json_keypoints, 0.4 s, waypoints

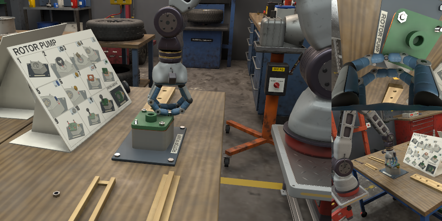R 699 -15 74, 1 0 -100, 96 27 1, 7, tips 18 -12 129, 18 11 129, -18 6 126, -18 -5 126. Base. Camera 554 849 405, 16 -92 -34, -98 -18 1
{"arm": {"points": [697.6, -14.7, 194.2, 686.1, -18.5, 74.0, 711.9, -11.2, 74.3], "thumb": [17.7, -12.0, 129.1], "index": [18.4, 10.9, 129.2], "middle": [-18.4, 5.9, 125.6], "ring": [-18.4, -5.4, 125.8]}, "base": [0.0, 0.0, 0.000]}

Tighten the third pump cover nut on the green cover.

{"arm": {"points": [681.9, -9.9, 194.6, 675.6, -3.8, 74.5, 690.5, -17.1, 74.7], "thumb": [18.9, -1.2, 123.6], "index": [18.4, -5.6, 119.8], "middle": [-18.4, -4.3, 120.4], "ring": [-18.4, 4.7, 120.7]}, "base": [0.0, 0.1, 0.000]}
